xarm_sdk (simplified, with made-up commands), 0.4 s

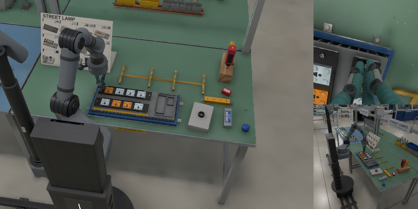R 470 42 66, -1 0 -100, 55 83 -1, 8. Base. Camera -784 -386 1453, 65 6 -76, 13 -99 3
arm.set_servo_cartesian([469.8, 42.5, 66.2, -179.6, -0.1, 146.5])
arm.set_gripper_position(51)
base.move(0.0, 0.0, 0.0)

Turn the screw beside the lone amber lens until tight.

arm.set_servo_cartesian([469.8, 42.5, 67.3, -180.1, 0.3, 93.0])
arm.set_gripper_position(0)
